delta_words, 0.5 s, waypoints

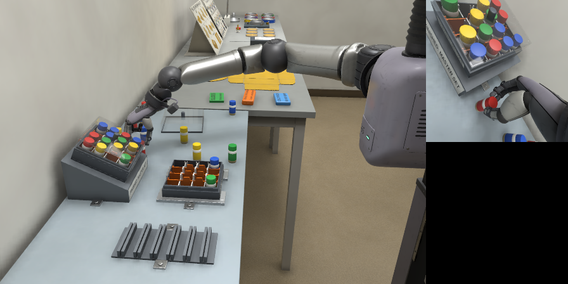R -208 482 1000, 0 100 1, -99 0 -16, 20, tips 12 21 105, 20 54 105, 6 54 105, -8 34 56. Base. Camera 533, 0 43 90, 100 0 0

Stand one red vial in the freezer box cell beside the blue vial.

R up 12 tipaway 0 close 18t501511498i499493498m500497498r500500497
